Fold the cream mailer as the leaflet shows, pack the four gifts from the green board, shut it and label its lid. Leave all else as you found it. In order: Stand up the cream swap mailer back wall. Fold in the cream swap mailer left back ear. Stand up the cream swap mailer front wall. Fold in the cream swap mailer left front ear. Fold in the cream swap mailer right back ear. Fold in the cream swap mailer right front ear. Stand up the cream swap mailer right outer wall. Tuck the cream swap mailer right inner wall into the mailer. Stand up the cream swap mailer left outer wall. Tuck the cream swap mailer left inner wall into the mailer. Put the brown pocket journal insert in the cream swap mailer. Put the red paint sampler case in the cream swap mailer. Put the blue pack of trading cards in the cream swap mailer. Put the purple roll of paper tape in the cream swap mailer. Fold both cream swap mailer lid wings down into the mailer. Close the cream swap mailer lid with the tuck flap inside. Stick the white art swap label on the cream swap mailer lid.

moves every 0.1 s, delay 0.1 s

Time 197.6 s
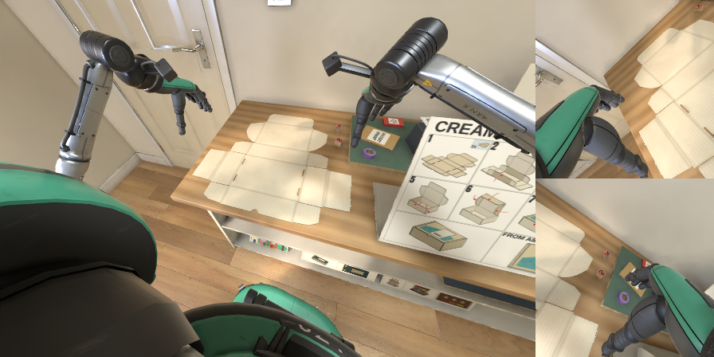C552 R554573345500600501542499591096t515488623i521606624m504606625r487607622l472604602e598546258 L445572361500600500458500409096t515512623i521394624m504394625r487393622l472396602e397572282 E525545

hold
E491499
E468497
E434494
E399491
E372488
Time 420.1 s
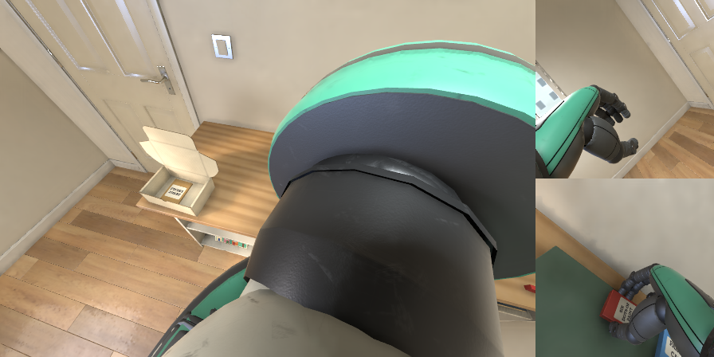C552 R562657429500600503519497598040t515515624i524570626m507570625r490540561l479540555e558552342 L357610244451576543558565451034t515478624i521429625m504428625r488428622l473426609e432572137 E442552

Rr500500497l500500498
hold
Rm500491497r500501497l500500498
hold
R500500501l500501498
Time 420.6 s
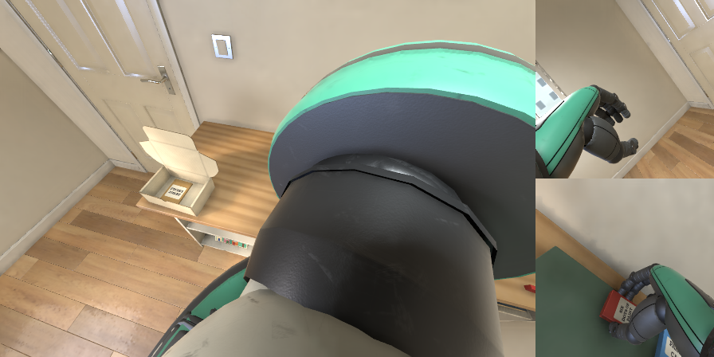C552 R562657429500600503519497598040t515515624i524570626m507570625r490541558l479540553e558552342 L357610244451576543558565451034t515478624i521429625m504428625r488428622l473426609e432572137 E442552

R498491500
R496478497500500500500r500501499
R490463492
R485453485
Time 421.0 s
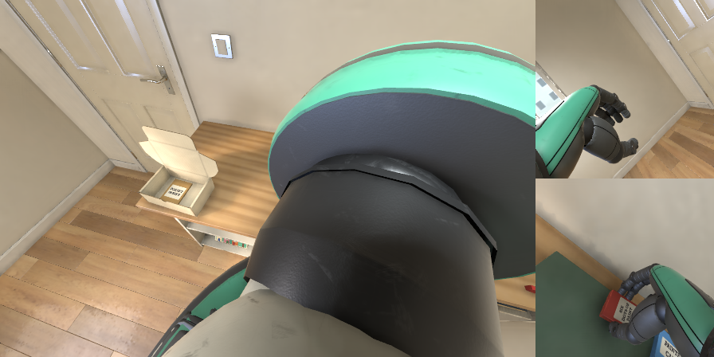C552 R559647427500600503519497598040t515515624i524570626m507570625r490542557l478541551e562543342 L357609244451576542558565451034t515478624i521429625m504428625r488428622l473426609e432572136 E442552

R481448483t502524495r499501499l500501499
R480449482
R471462475
R461476467e511473489
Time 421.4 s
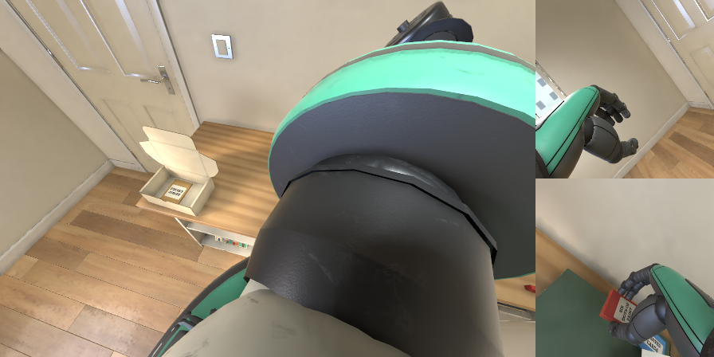C552 R549630419501600503519497598039t515516624i524570626m507570625r490542556l478542551e568523339 L357609244451576543558565451034t515478624i521429625m504428625r488428622l473426609e432572136 E442552

R454485462498501500500e509484491
R453485462
R454485461
R454485461499501501500
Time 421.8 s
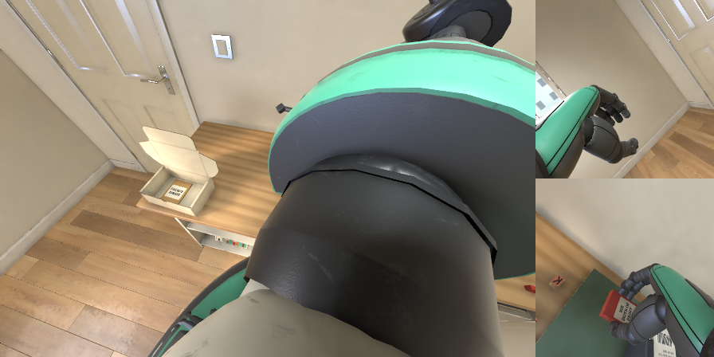C552 R531624404501600503520497598039t515516624i524570626m507570625r490542556l478542551e571518336 L357610244451576543558565451034t515478624i521429625m504428625r488428622l473426609e432573136 E442552

R454486461
R453486462498501500500
R453486462
R454487461498501500500
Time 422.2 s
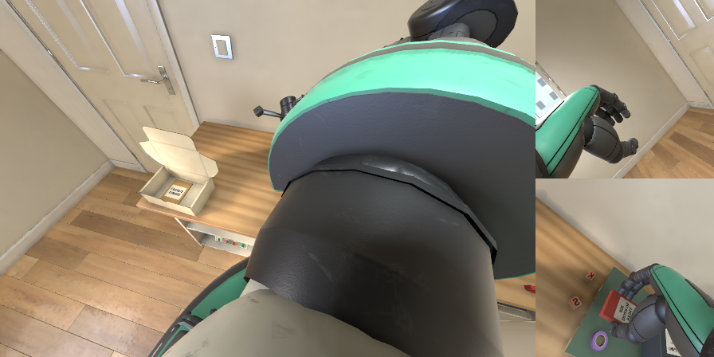C552 R512618388501600502522498598039t515516624i524570626m507570625r490542556l478542551e570519337 L357610244451576542558565451034t515478624i521429625m504428625r488428622l473426609e432573136 E442552

R455489460
R457491458
R460496455499501500500
R463500452499502500500
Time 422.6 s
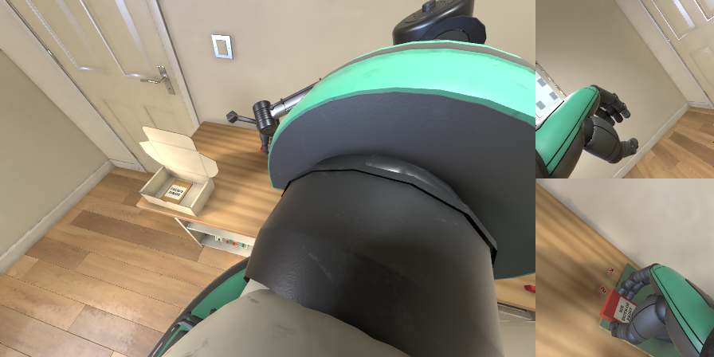C552 R497615373500600501523499597039t515516624i524570626m507570625r490542556l478542551e567526340 L357610244451576542558565451034t515478624i521429625m504428625r488428622l473426609e432573136 E442552

R467504450499502500500
R469506449500502500500
R469510449500502500500
R467513450500502500500
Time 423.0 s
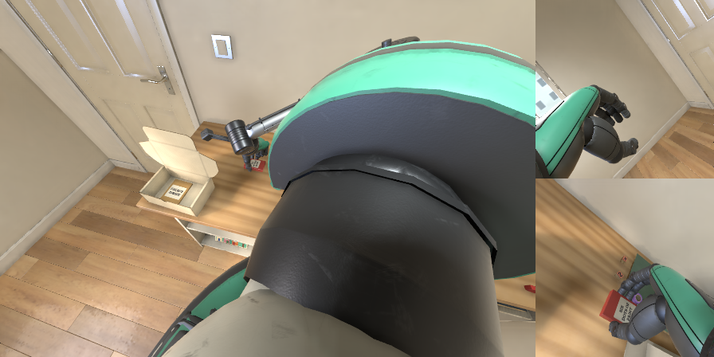C552 R483618351500600501526499596039t515516624i524570626m507570625r490542556l478542551e557542345 L357610244451576542558565451034t515478624i521429625m504428625r488428622l473426609e432573136 E442552

R463517456499502500500
R458521465499502500500e453551497
R454525474e450545493
R452527482500501500500e450539489
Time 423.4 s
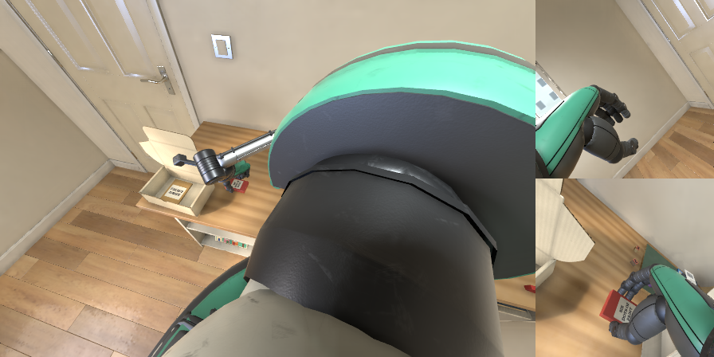C552 R465627337500600500529500596039t515516624i524570626m507570625r490542556l478542551e539563344 L357609244451576542558565451034t515478624i521429625m504428625r488428622l473426609e432572136 E442552

R459524487e459529487
R468518491500501501500
R483510495
hold
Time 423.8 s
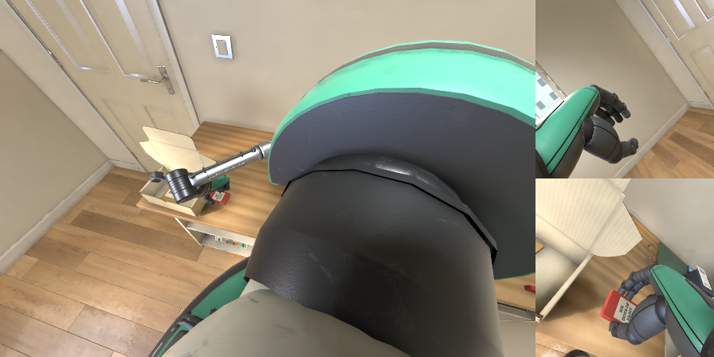C552 R454633334500600500530500595039t515516624i524570626m507570625r490542556l478542551e526572340 L357610244451576543558565451034t515478624i521429625m504428625r488428622l473426609e432573136 E442552

hold
hold
hold
hold
Rt503523496i498489497r500501500
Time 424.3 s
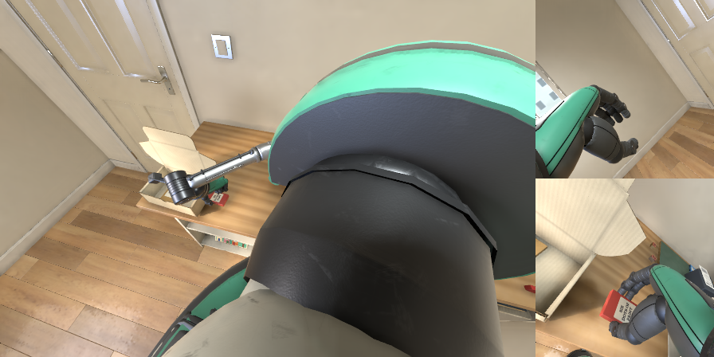C552 R454633334500600500530500595039t515516624i524570626m507570625r490542556l478542551e526572339 L357610244451576543558565451034t515478624i521429625m504428625r488428622l473426609e432573136 E442552

hold
hold
R488500506
R473501513501500499500
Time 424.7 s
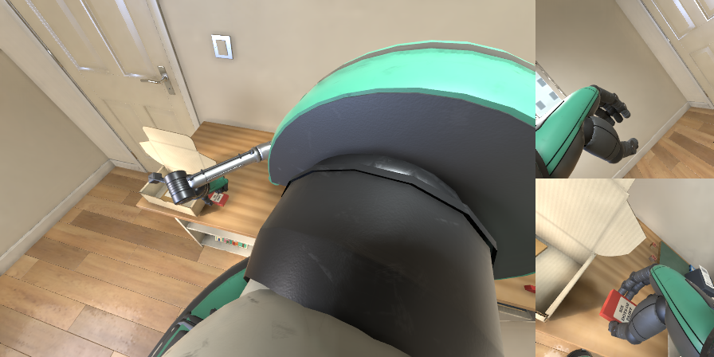C552 R451634336500600500530500595039t516516624i523570626m507570625r490543556l478542551e525572339 L357610244451576543558565451034t515478624i521429625m504428625r488428622l473426609e432573136 E442552

R459502519
R452503523t501522496
R449503525501499500500e458499491
R450504524502499500500e457496489
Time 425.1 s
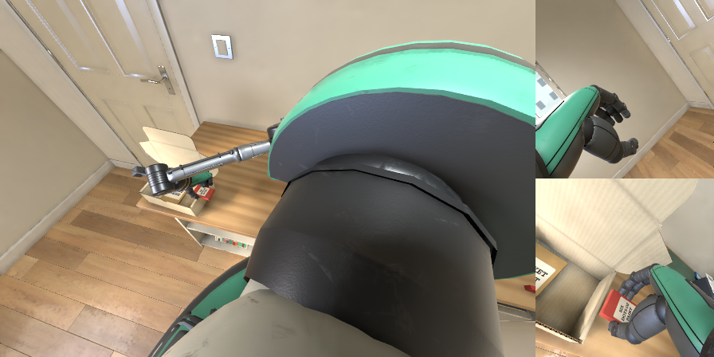C552 R435635343501600501530499596039t516516624i523570626m507570625r490543556l478542551e510574336 L357610244451576542558565451034t515478624i521429625m504428625r488428622l473426609e432573136 E442552

R458511524
R468520522
R482530516
R493537508
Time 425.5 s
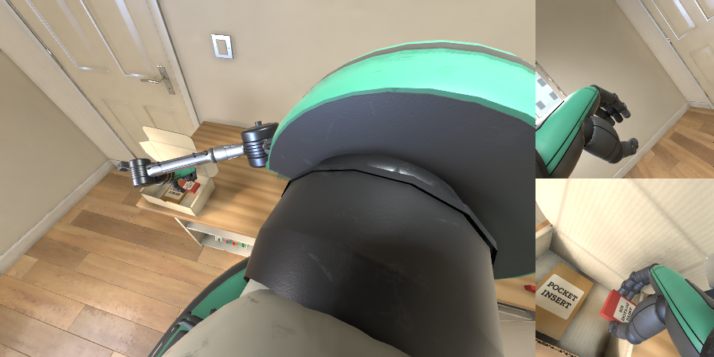C552 R422642352502600502529498596039t516516624i523570626m507570625r490543556l478542551e497574330 L357610244451576542558565451034t515478624i521429625m504428625r488428622l473426609e432572136 E442552

R500540502
R501538500
R501530499501500501500t500522496
R501521500
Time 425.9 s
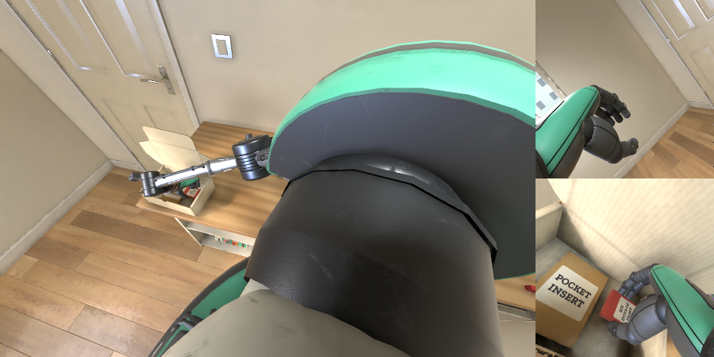C552 R421657353501600502529498596039t516516624i523570626m507570625r490543556l478542551e493578323 L357610244451576542558565451034t515478624i521429625m504428625r488428622l473426609e432572136 E442552

R500510500
hold
hold
hold
Rt501517497i500492498m499493498
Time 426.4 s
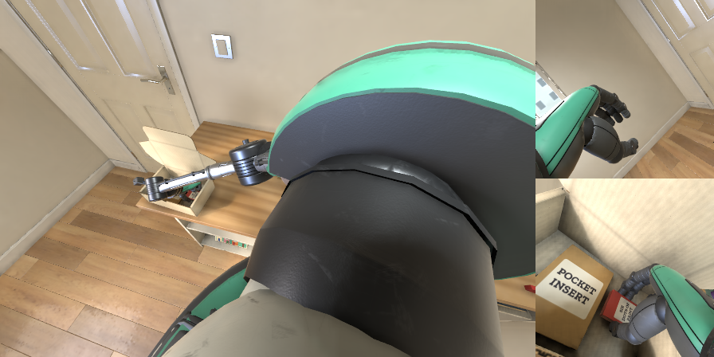C552 R421659353501600503529497596041t515515624i524571626m506571625r490543556l478542551e493579322 L357610244451576543558565451034t515478624i521429625m504428625r488428622l473426609e432572136 E442552

Rt500506499i500497499m500497499
Rt500499500i500501500m500501500
Rt500499500i499501500
Rt500498500i499502500m500502500
Rt500498500i500502500m500502500
Rt500495500i500507500m500507500r500499501l500499501
Rt500493500i500510500m500510500r500500503
Rt500493500r500499504l501498505
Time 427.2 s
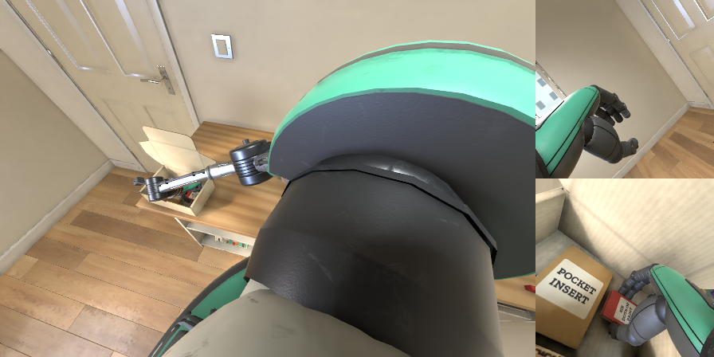C552 R421659353501600503529497596050t515511624i523576626m507576626r490542556l478542551e493579322 L357610244451576543558565451034t515478624i521429625m504428625r488428622l473426609e432572136 E442552

Rt500496500m500504500r500497504l501499504
Rt500501500r500498506l501499506
R500500500t500503500
Rr500500504l500499504
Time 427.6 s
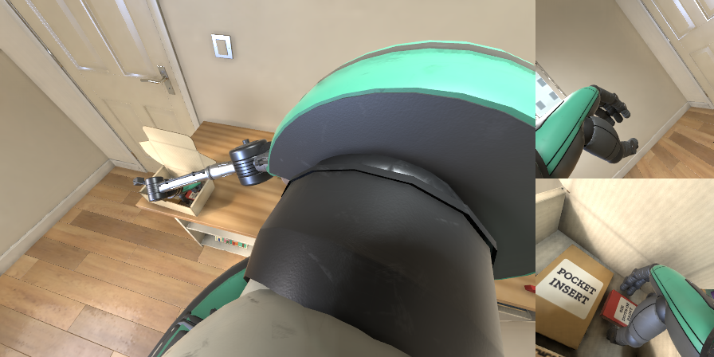C552 R421660353501600503529497596061t515507624i523583626m507582626r490540563l479540557e493579322 L357610244451576543558565451034t515478624i521429625m504428625r488428622l473426609e432572136 E442552

Rt500503500l500500502
Rr500500502l500500501
hold
R501494500t500502500
R500481500e505493511
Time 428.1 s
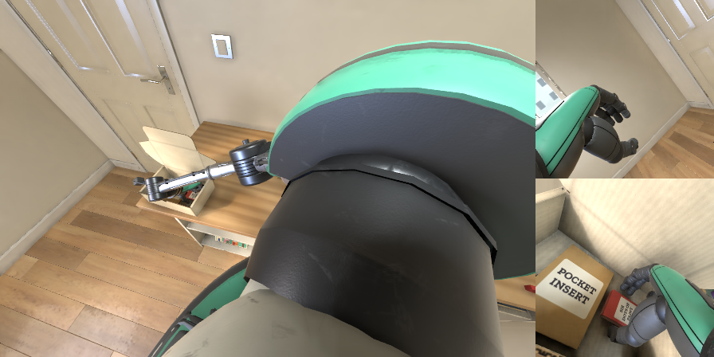C552 R421658352501600503529497596058t515510624i523583626m507582626r490540566l478539559e493579322 L357610244451576543558565451034t515478624i521429625m504428625r488428622l473426609e432572136 E442552

R500466499t500502500e509489517
R499453498e510486520
R510452493
R527461485499500500500
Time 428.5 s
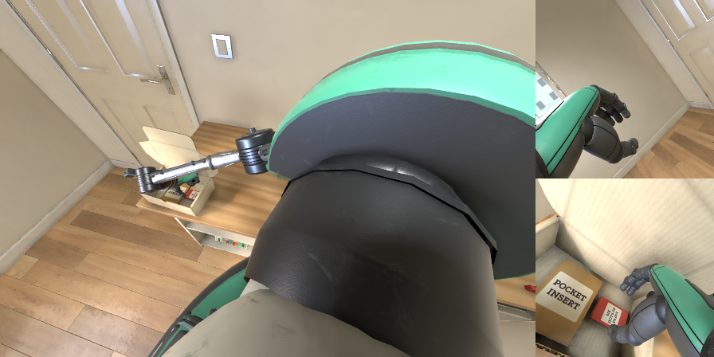C552 R422642351500600503529497596056t515511624i523583626m507582626r490540566l478539559e498574330 L357610244451576543558565451034t515478624i521429625m504428625r488428622l473426609e432572136 E442552

R545474478
R554483475498500500500
R558487474e548494516
R559488475
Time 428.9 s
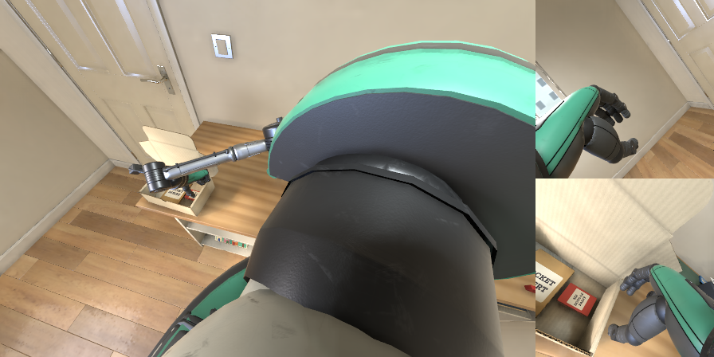C552 R442634342499600502529499596056t515511624i523583626m507582626r490540566l478539559e517573338 L357609244451576543558565451034t515478624i521429625m504428625r488428622l473426609e432572136 E442552

R558484482499499499500
R558479492498499499500
R557474504498498499500
R556473514499498498500
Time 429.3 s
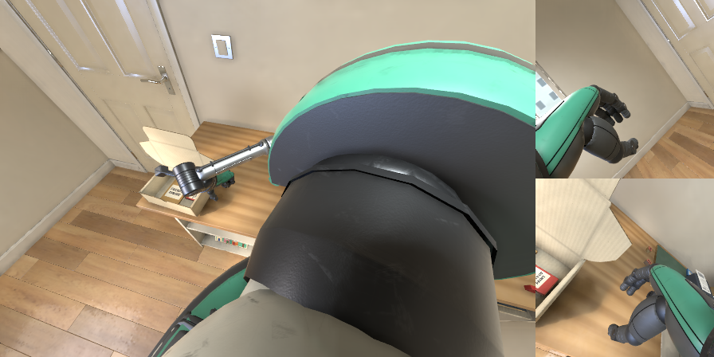C552 R468625339499600500527500596056t515511624i523583626m507582626r490540566l478539559e537565343 L357610244451576543558565451034t515478624i521429625m504428625r488428622l473426609e432573136 E442552

R551475526499499495500
R545479537498501492500
R538483547497503490500
R533487553497504488500
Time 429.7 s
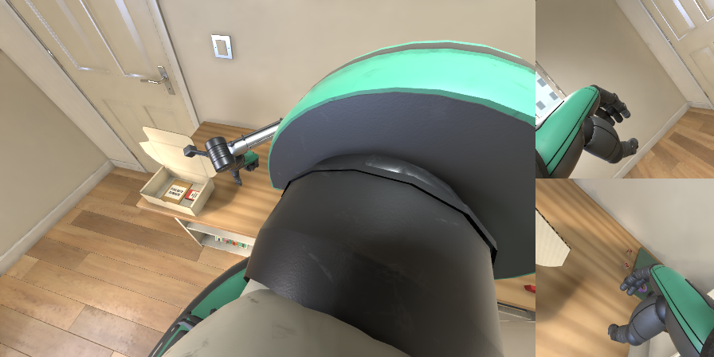C552 R484618351508600498528500596056t515511624i523583626m507582626r490540566l478539559e553547345 L357610244451576543558565451034t515478624i521429625m504428625r488428622l473426609e432573137 E442552

R531490555497504487500
R530491555497504487500
R533493553497504487500
R537495551497504487500
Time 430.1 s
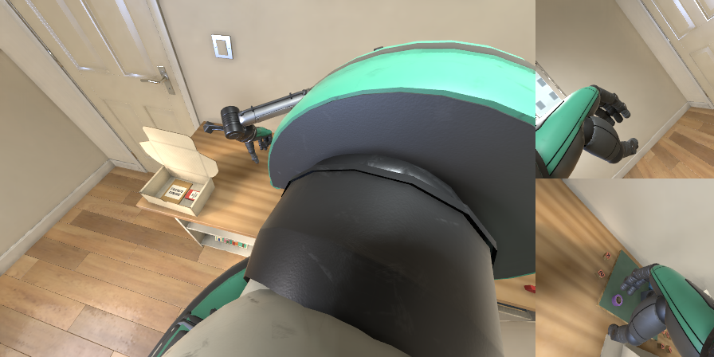C552 R499614376527596492533499594056t515511624i523583626m507582626r490540566l478539559e558540345 L357610244451576543558565451034t515478624i521429625m504428625r488428622l473426609e432573136 E442552

R542500547497504487500
R546504542498503487500
R549508537498503487500
R552511533498503488500
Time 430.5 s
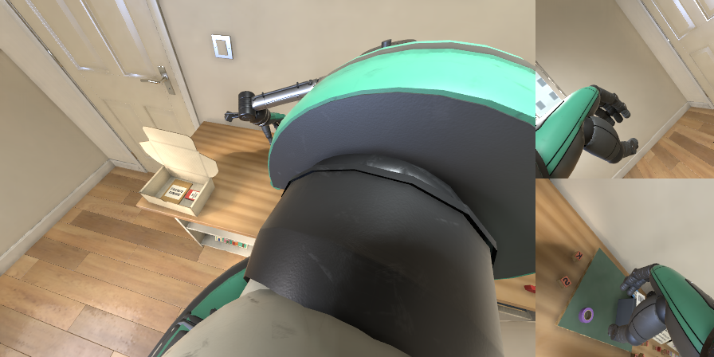C552 R518616392543589486538497593056t515511624i523583626m507582626r490540566l478539559e559538344 L357610244451576543558565451034t515478624i521429625m504428625r488428622l473426609e432573136 E442552

R554512531497503488500
R554512530497502488500
R553513530497502487500
R553513530498502487500
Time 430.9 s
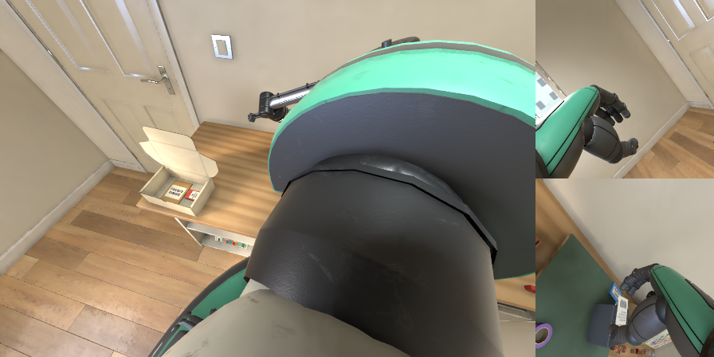C552 R538620403555581480540495591056t515511624i523583626m507582626r490540566l478539559e560538344 L357610244451576543558565451034t515478624i521429625m504428625r488428622l473426609e432573136 E442552

R553514530498502487500
R554514531498502488500
R553515530498502489500
R552516530498501491500e483523502
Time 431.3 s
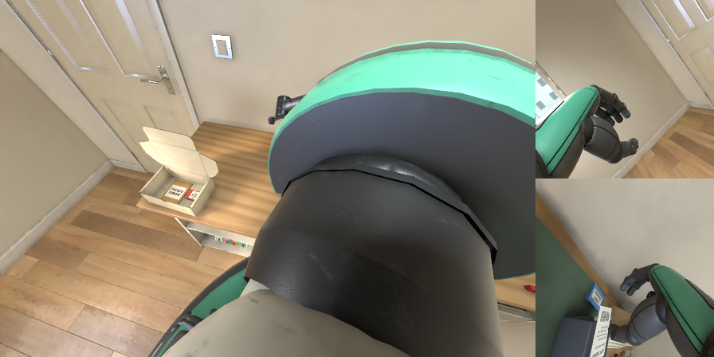C552 R563626416568568474543492590056t515511624i523583626m507582626r490540566l478539559e556546344 L357610244451576543558565451034t515478624i521429625m504428625r488428622l473426609e432573136 E442552

R546517527499500494500
R536515523
R524512514
hold
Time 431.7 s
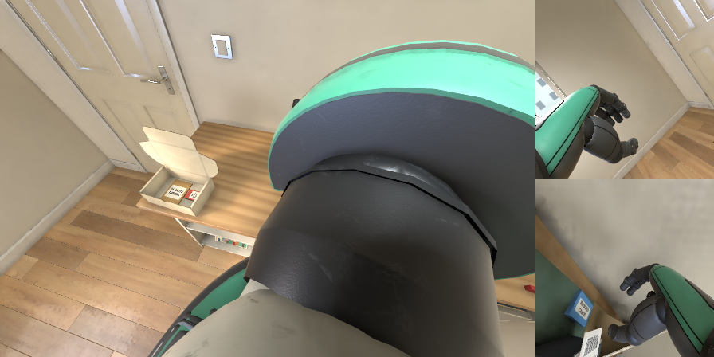C552 R576631424570565472543491590056t515511624i523583626m507582626r490540566l478539559e549555344 L357610244451576543558565451034t515478624i521429625m504428625r488428622l473426609e432573136 E442552

hold
R499500500
hold
hold
hold
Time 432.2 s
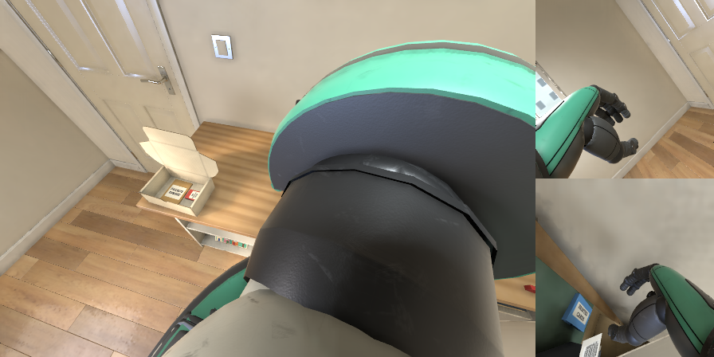C552 R577631425571566474542491590056t515511624i523583626m507582626r490540566l478539559e549555345 L357610244451576543558565451034t515478624i521429625m504428625r488428622l473426609e432573136 E442552

R499501500
hold
hold
R499500501
hold
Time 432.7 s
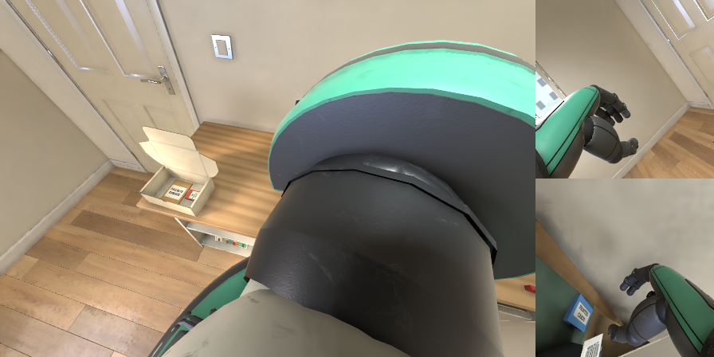C552 R576632425571566474542491590056t515511624i523583626m507582626r490540566l478539559e549556345 L357610244451576543558565451034t515478624i521429625m504428625r488428622l473426609e432573136 E442552

hold
hold
hold
Re498494503
hold
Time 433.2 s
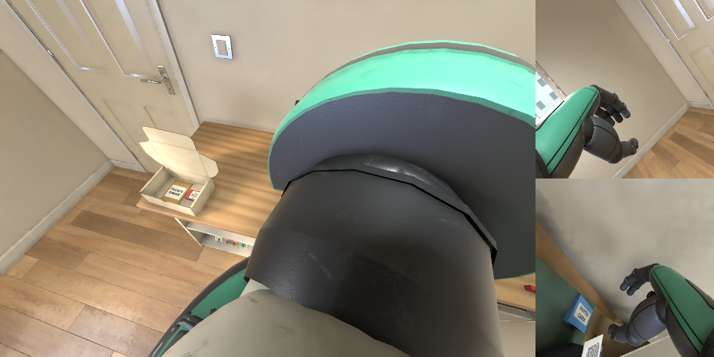C552 R576632425571566474542491590056t515511624i523583626m507582626r490540566l478539559e548555345 L357610244451576543558565451034t515478624i521429625m504428625r488428622l473426609e432573136 E442552

Re496493504
hold
R501499500e494493503
R501500499e494493503
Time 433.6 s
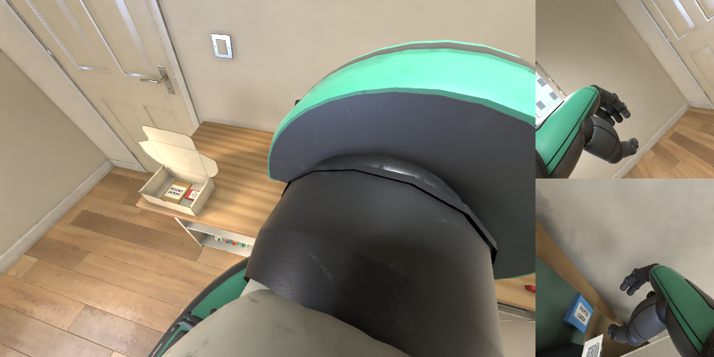C552 R576632425571566474542491590056t515511624i523583626m507582626r490540566l478539559e547553346 L357609244451576543558565451034t515478624i521429625m504428625r488428622l473426609e432572136 E442552

Re493492504
hold
Re494496503
hold
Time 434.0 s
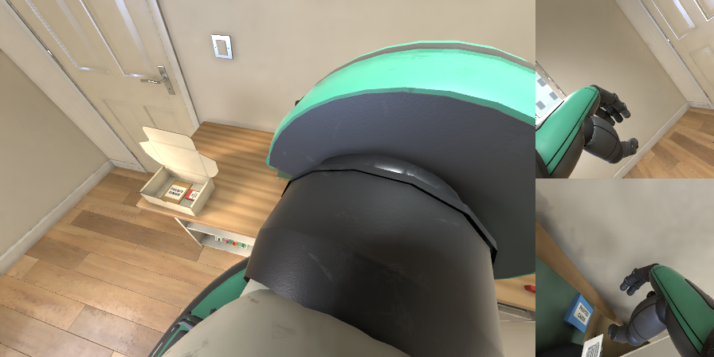C552 R576632425571566474542490590056t515511624i523583626m507582626r490540566l478539559e544550347 L357610244451576543558565451034t515478624i521429625m504428625r488428622l473426609e432573136 E442552

Re492495504
hold
hold
hold
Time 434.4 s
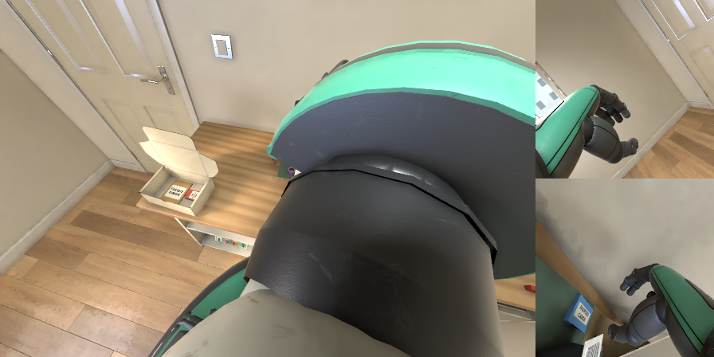C552 R576632425571566474542490590056t515511624i523583626m507582626r490540566l478539559e542549348 L357610244451576543558565451034t515478624i521429625m504428625r488428622l473426609e432573136 E442552

hold
R500499500 L500502500e506510502
Re504499501 L500507500e512521504
R500499500e508500501 L501513500e515530505
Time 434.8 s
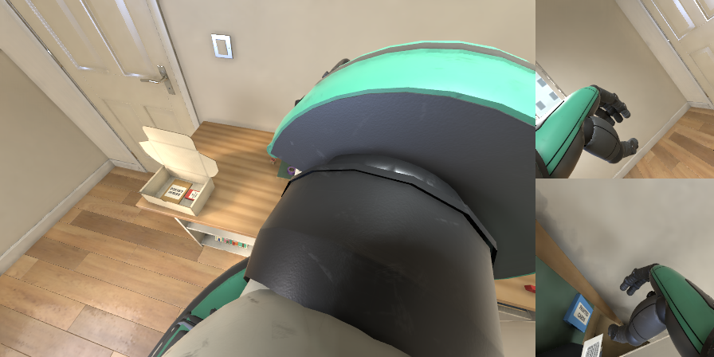C552 R576631425571566474542490590056t515511624i523583626m507582626r490540566l478539559e543548348 L358610244451576543558565451034t515478624i521429625m504428625r488428622l473426609e434575137 E442552

Re512502501 L500515500e514532505
Re516504499 L500517500e512534505
R500499500e516507498 L500518500e511534505
Re516509498 L500518500e510532505
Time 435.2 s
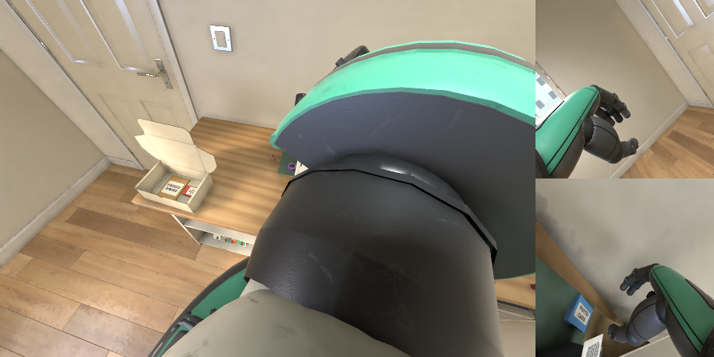C553 R577622424571566474542490590056t515511624i523583626m507582626r490540566l478539559e550541347 L359610243451576542558565451034t515478624i521429625m504428625r488428622l473426609e441580138 E442552

R500499500e514509497 L500516501e510529506
Re511509497 L500514501e509526506
R500500500e507507498 L500510500e509521506
Re504505499 L500505500e509516505
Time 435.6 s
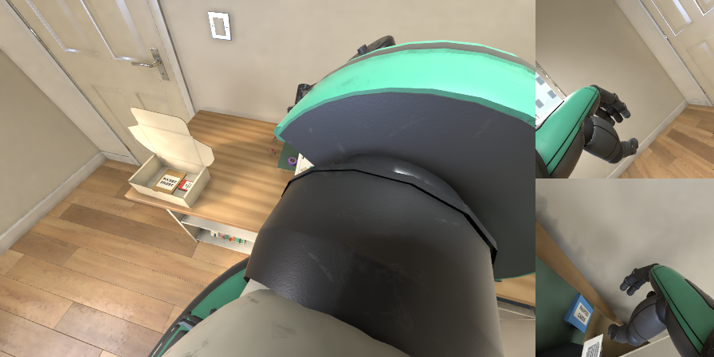C553 R579616423571566474542490590056t515511624i523583626m507582626r490540566l478539559e556538346 L360609243451576542558565450034t515478624i521429625m504428625r488428622l473426609e445585140 E442552

Le507509505
hold
hold
R500501499
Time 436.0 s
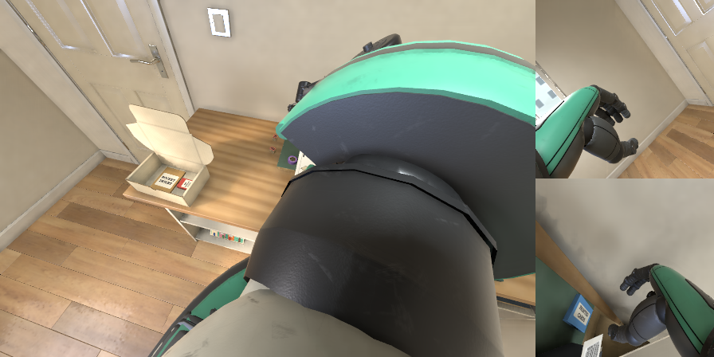C553 R579616423571566474542490590056t515511624i523583626m507582626r490540566l478539559e556538345 L360609243451576542558565450034t515478624i521429625m504428625r488428622l473426609e447587141 E442552

hold
R499501500t500498500i500502500m500503500
R494509502t500492500i500508500m500508500
R489519505
R489527504500501499500
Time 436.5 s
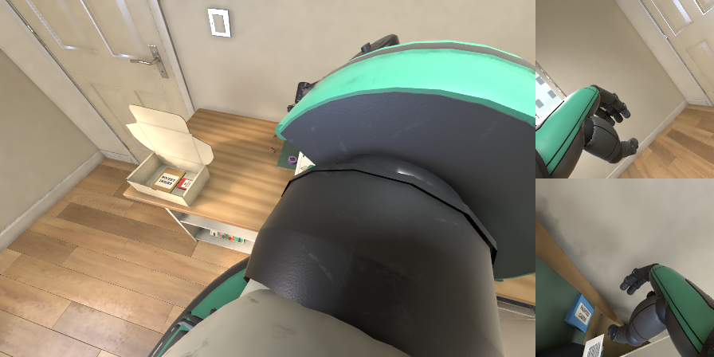C553 R577619424571566474542491590068t515505624i523589626m507588626r490540566l478539559e552540347 L360609243451576542558565451034t515478624i521429625m504428625r488428622l473426609e447587141 E442552

R494530502
R504530499
R513527497
R517521495
